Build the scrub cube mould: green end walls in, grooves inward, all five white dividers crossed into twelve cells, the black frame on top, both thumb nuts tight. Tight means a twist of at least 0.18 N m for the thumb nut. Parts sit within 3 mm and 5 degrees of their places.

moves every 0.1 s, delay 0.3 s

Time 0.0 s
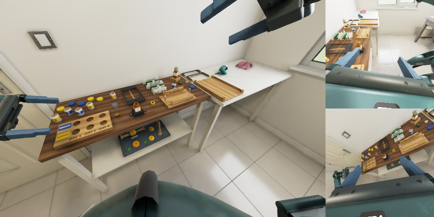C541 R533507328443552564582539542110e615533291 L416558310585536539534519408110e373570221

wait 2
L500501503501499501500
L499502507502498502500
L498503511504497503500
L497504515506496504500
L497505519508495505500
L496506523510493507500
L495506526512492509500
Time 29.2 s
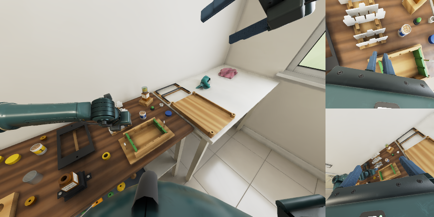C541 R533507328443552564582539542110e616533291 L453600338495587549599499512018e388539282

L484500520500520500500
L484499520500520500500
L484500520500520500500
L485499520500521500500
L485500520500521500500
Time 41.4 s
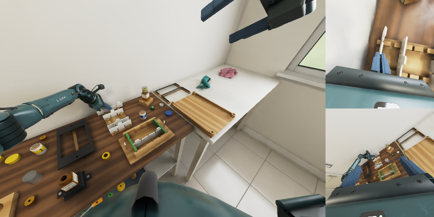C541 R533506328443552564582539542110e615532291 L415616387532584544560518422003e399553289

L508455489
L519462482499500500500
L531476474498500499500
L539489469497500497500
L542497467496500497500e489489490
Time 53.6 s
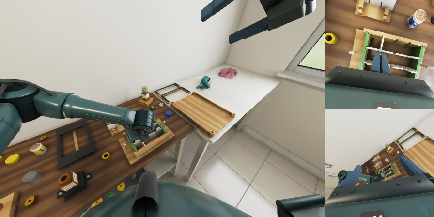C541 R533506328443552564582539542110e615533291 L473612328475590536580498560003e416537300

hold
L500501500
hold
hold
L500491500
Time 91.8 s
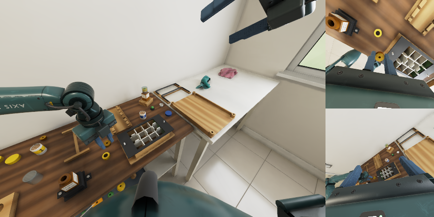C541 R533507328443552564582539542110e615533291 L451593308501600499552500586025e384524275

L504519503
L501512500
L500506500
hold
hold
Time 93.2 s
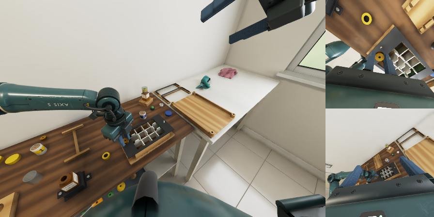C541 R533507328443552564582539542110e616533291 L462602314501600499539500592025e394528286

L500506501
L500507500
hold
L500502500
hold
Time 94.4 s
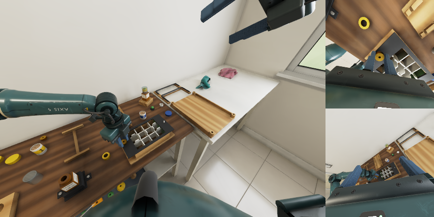C541 R533507328443552564582539542110e616533291 L459607316502600500539499592025e392531285

L500502500501556500500
L500502500500557500500
L499502499500557500500e500500500
L499502499501556500500
L499502499501556500500
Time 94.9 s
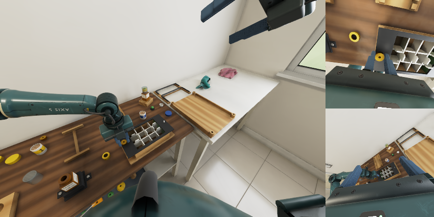C541 R533507328443552564582539542110e615533291 L459607316502600500588498547025e393531285

L499502499500556500500
L499502499500556500500e500500500
L498502499500556500500
L498502500500557501500
L498502500500557501500
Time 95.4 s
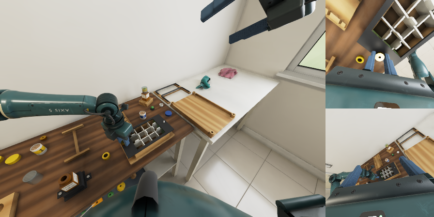C541 R533507328443552564582539542110e615533291 L459608316502600501587498451025e392531285

L498502500500556501500e500499500
L498502500501556500500
L498502500501556500500
L498502501501556501500e501499501
L498502501501556501500
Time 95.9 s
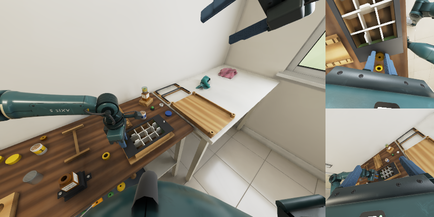C541 R533507328443552564582539542110e615533291 L459608316502600500506500400025e393531286

L498502501501556500500
L498502501501556500500
L498502501501557500500
L498502501501557500500e501498500
L499502502501556500500
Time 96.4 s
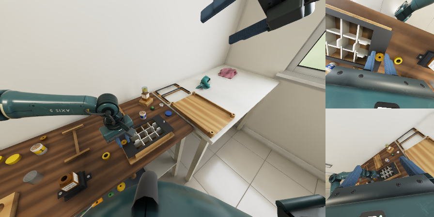C541 R533507328443552564582539542110e616533291 L459608316502600500420502440025e393531286

L499502502501556500500
L499502502501556500500
L499502501501552500500
L499502501501534500500
L500502501500514500500
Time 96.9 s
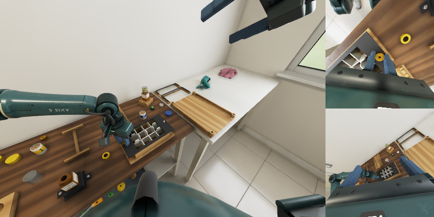C541 R533506328443552564582539542110e615533291 L459608316502600500406502535025e393531286

L500502501500503500500
hold
L500502501500499500513
L500502501500492500500
L500502501500481500500e500496500
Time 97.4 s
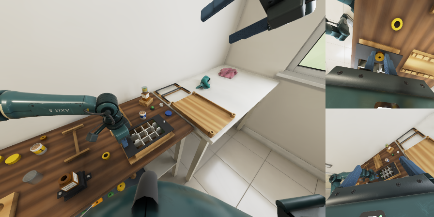C541 R533506328443552564582539542110e615533291 L459608316502600500435501576025e392531286

L500500500500465500500
L500499500500452500500
L500500500500446500500
L500500500500445500500
L500500500500444500500e500498500
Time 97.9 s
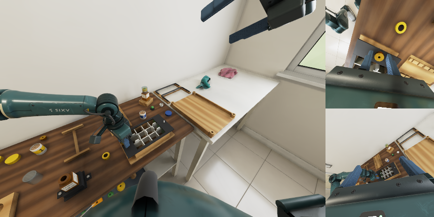C541 R533506328443552564582539542110e615533291 L459608316502600500417502556038e393531285

L500500500500444500500
L500500500500444500500
L500500500499445500500
L500500500499445500500e500498500
L500500500500444500500
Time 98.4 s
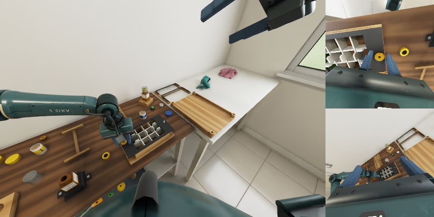C541 R533507328443552564582539542110e616533291 L459608316502600501408502462038e393531285

L500500500500444500500
L500500500500444500500
L500500500500444500500e500498500
L500500500500444500500
L500500500500444500500
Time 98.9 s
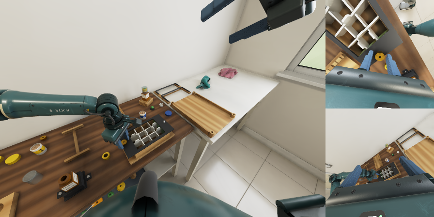C541 R533506328443552564582539542110e615533291 L459608316502600500482500402038e393531285

L500500500500444500500e500500500
L500500500500445500500
L500500500500445500500
L500500500499444500500e500498500
L500500500500444500500
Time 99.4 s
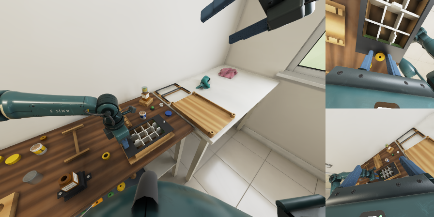C541 R533507328443552564582539542110e616533291 L459608316502600500573499432038e393531285

L500500500500444500500
L500500500499444500500
L500500500499444500500e500498500
L500500500500447500500
L500500500500458500500
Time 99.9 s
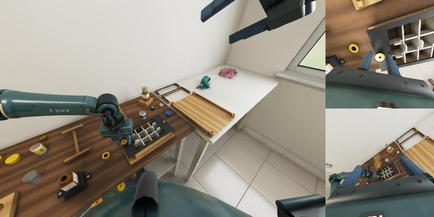C541 R533507328443552564582539542110e615533291 L459608316502600500597498524038e393531285

L500500500500471500500
L500500500500485500500
hold
hold
L500500500500500500462
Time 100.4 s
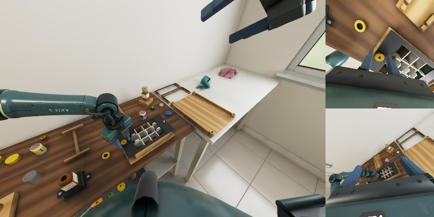C541 R533506328443552564582539542110e615533291 L459608316502600500549499587038e393531285

hold
hold
hold
hold
hold
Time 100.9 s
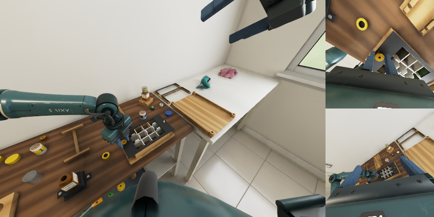C541 R533506328443552564582539542110e615533291 L459608316502600500545499589025e393531285

L500500500500522500500
L500500500500544500500e500498500
L500500500500554500500
L500500500500555500500
L499500500500555500500
L499500500501555500500e499499499
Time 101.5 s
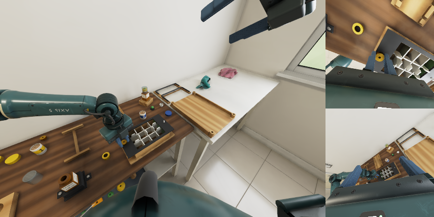C541 R533506328443552564582539542110e615533291 L459608316502600500569498572023e393531285

L499500500501555500500
L499500500501555500500
L499500500500555500500
L499500500500555500500e500498500
L498500500501555500500
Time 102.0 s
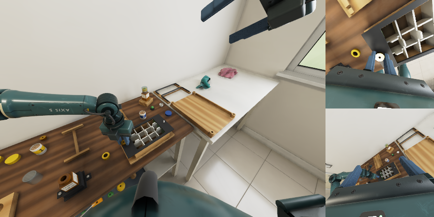C541 R533506328443552564582539542110e615533291 L459608316502600500598498483023e393531285

L498500500501555500500
L498500500501555500500
L498500500500555500500e499498499
L498500500501555500500
L498500500501555500500
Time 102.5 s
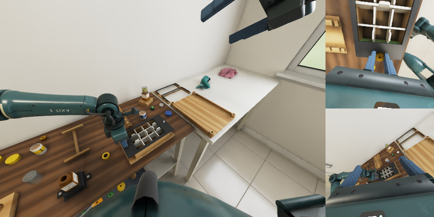C541 R533507328443552564582539542110e615533291 L459608316502600500540499408023e393531286

L498500501501555500500
L498500501501555500500e500499500
L498500501501555500500
L498500501501555500500
L498500501501555500500
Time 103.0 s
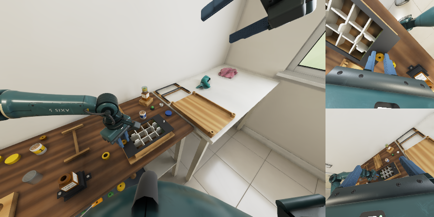C541 R533506328443552564582539542110e615532291 L459608316502600500446501416023e393531285

L498500501501555500500e501498500
L499500501501555500500
L499500501501555499500
L499500501501555499500
L499500501501551499500
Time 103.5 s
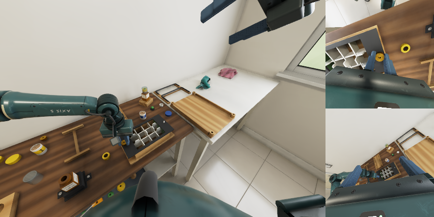C541 R533507328443552564582539542110e616533291 L459608316502600499400502499023e393531286

L499500501501533500500
L499500501501513500500
hold
hold
L500500501500491500515e500497500
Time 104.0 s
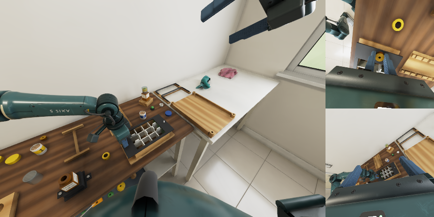C541 R533507328443552564582539542110e615533291 L459608316502600500434501575023e392532285

L500500501500480500500
L500499501501465500500
L500499500500452500500
L500500500500446500500e500499500
L500500500500444500500
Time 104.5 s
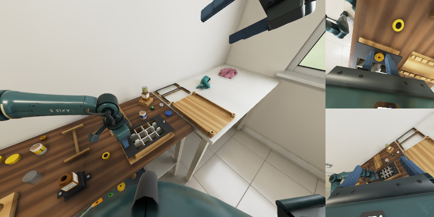C541 R533507328443552564582539542110e616533291 L459608316502600500427502568037e393531286

L500500500500444500500
L500500500500444500500e500499500
L500500500500445500500
L500500500500445500500
L500500500500444500500e500499500
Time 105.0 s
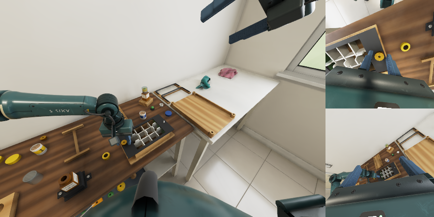C541 R533507328443552564582539542110e616533291 L459608316502600500402502482038e392532285

L500500500500444500500
L500500500500444500500
L500500500499444499500e501499500
L500499500500444499500
L500499500500445500500
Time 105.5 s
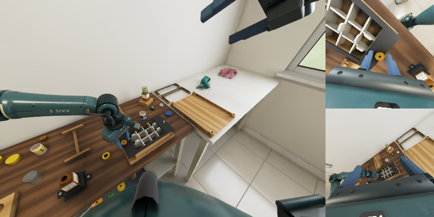C541 R533507328443552564582539542110e616533291 L459608316502600500462501408038e393531286

L500500500499445500500
L500501500499444500500e500499500
L500500500500444500500
L500499500500444500500
L500500500499444500500
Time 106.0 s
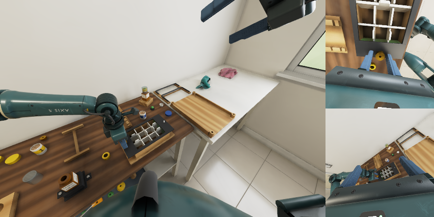C541 R533506328443552564582539542110e616533291 L459608316502600500556499417038e392531285

L500501500499445500500e501498501
L500500500500445500500
L500499500500444501500
L500500499499444500500
L500500500499444500500e502498501
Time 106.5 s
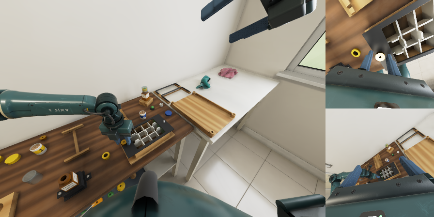C541 R533506328443552564582539542110e615533291 L459608316502600500600498503038e393531285

L500500500500444500500
L500500500500447500500
L500500500500458500500
L500500500500471500500
L500500500500485500500
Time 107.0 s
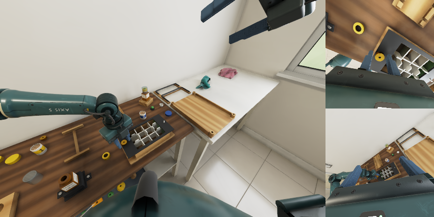C541 R533507328443552564582539542110e616533291 L459608316502600500551499586038e393530285

hold
hold
L500500500500501500462
hold
hold
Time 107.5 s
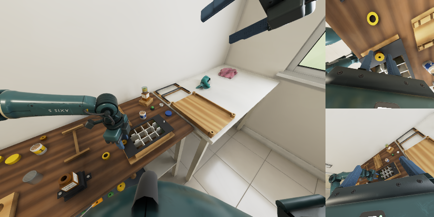C541 R533507328443552564582539542110e616533291 L459608316502600501508499600038e392531285

hold
hold
hold
hold
hold
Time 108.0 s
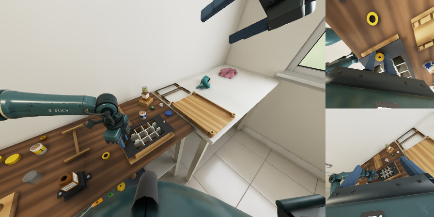C541 R533507328443552564582539542110e616533291 L459608316502600501509499600023e392531285

L500500500500521500500
L500500500500543500500e502498501
L500500500500554500500
L500500500500555500500
L500500500500555500500
L500500500501555500500e500498500
L500500499501555500500
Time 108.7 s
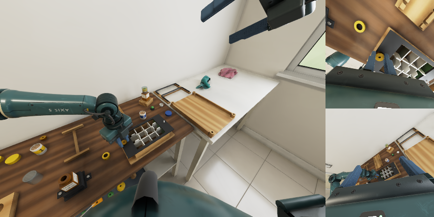C541 R533507328443552564582539542110e615533291 L459608316502600500562499578023e393530285

L499500499501555500500
L499500499500555500500
L499500499500555500500
L499500499500555500500e499498499
L498500499500555500500
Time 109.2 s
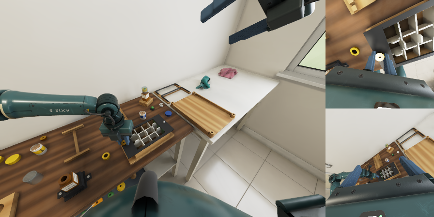C541 R533507328443552564582539542110e616533291 L459608316502600500600498492023e393531285

L498500499501555500500
L498500500501555500500
L498500500501554501500e500498500
L498500500500554501500
L498499500501555501500
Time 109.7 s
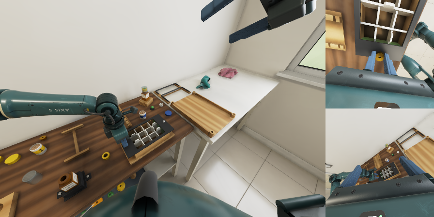C541 R533506328443552564582539542110e615532291 L459608316503600500548499412023e392531285

L498499500501555501500
L498499501501555500500e501498500
L498499501501555500500
L498499501501555500500
L498499501501555500500
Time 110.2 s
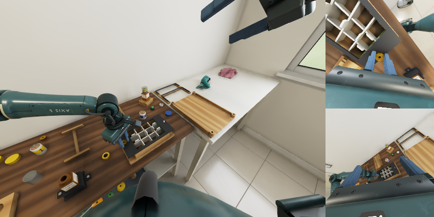C541 R533507328443552564582539542110e615533291 L459608316502600500454501411023e393531285

L498499501501555500500
L498499502501554500500e499498499
L499499502501554500500
L499499502501555500500
L499499502501555499500e499498499
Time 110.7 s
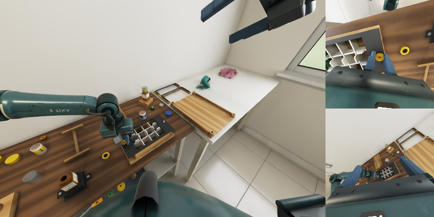C541 R533506328443552564582539542110e615533291 L459608316502600499401502489023e392532285

L499499502501551499500
L499499501501533499500
L500499501501513500500
hold
hold
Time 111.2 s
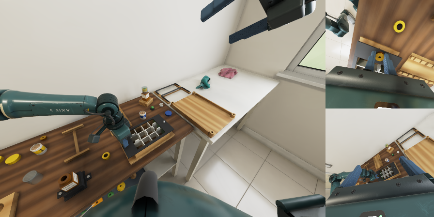C541 R533507328443552564582539542110e615533291 L459608316502600499432502573023e393531286

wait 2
L500499501501491500515
L500499501501480500500
L500499501500465500500
L500500500500453500500e500499500
L500501500500446500500
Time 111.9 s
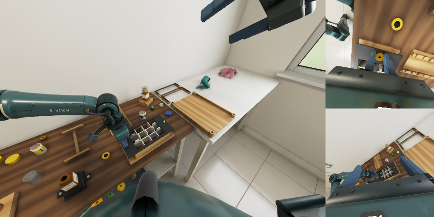C541 R533507328443552564582539542110e616533291 L459608316502600500432501574026e393531285

L500500499500444500500
L500500500499444500500e500499500
L500500500499445500500
L500500500500445500500
L500500499500444500500e500500500
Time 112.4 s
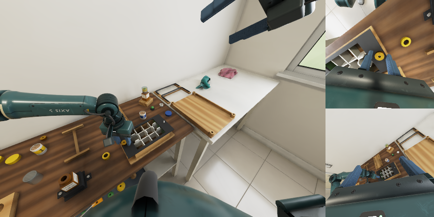C541 R533507328443552564582539542110e616533291 L459608316502600500400502501038e392532285

L500500500500444500500
L500500500500444500500
L500501500500444500500e501497500
L500500500500444500500
L500499500500445500500
